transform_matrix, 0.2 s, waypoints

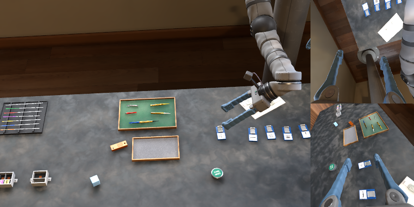R 677 -313 89, 10 -77 -63, -99 0 -15, 76. L 490 40 236, 0 0 -100, -38 -92 0, 124. Camera 1734 -422 1382, -65 -9 -76, -7 100 -6
right matrix: -0.112 -0.989 0.096 0.677 -0.641 -0.001 -0.767 -0.313 0.759 -0.147 -0.634 0.089; gripper: 0.076
left matrix: 0.924 -0.383 0.001 0.490 -0.383 -0.924 0.000 0.040 0.001 -0.001 -1.000 0.236; gripper: 0.124

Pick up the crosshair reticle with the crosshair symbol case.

right matrix: 0.082 -0.990 0.118 0.687 -0.555 -0.143 -0.820 -0.316 0.828 0.001 -0.561 0.059
left matrix: 0.924 -0.383 0.001 0.490 -0.383 -0.924 -0.001 0.040 0.001 0.000 -1.000 0.236
